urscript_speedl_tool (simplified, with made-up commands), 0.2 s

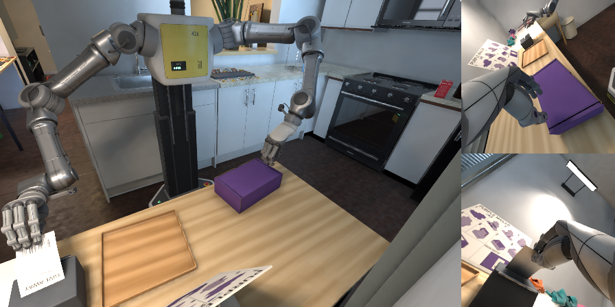R -434 455 305, 49 43 -76, 23 -91 -36, 0, tips 18 46 133, 24 59 135, 7 59 135, -11 55 131. L 183 443 685, 1 100 0, 75 0 66, 41, tips 14 -22 134, 25 -79 136, 7 -79 135, -11 -80 131. Base. Camera 1397, 3 53 85, 100 -5 0

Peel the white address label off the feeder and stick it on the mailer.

right: speedl(in_tool([0.155, 0.061, -0.029, 0.01, 0.03, 0.00]), a=5)
right: rq_move(254)
right: set_thumb([0.000, 0.000, 0.000])
right: set_index([0.000, 0.000, 0.000])
right: set_middle([0.000, 0.000, 0.000])
right: set_ring([0.000, -0.005, -0.001])
left: speedl(in_tool([-0.002, 0.000, 0.001, 0.00, 0.00, 0.00]), a=5)
left: rq_move(156)
left: set_thumb([0.000, 0.000, 0.000])
left: set_index([0.000, 0.000, 0.000])
left: set_middle([0.000, 0.000, 0.000])
left: set_ring([0.000, 0.000, 0.000])
set_base([0.000, 0.000, 0.00])
